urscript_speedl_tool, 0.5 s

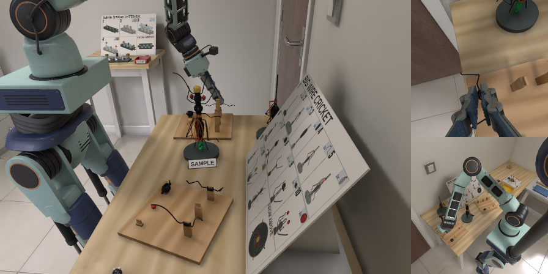R 30 406 1009, 47 88 -6, -12 0 -99, 8. Base. Camera 489, -2 49 87, 100 5 0

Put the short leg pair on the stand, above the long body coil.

speedl(in_tool([0.030, 0.011, -0.027, -0.05, 0.00, 0.12]), a=5)
rq_move(255)
set_base([0.000, 0.000, 0.000])
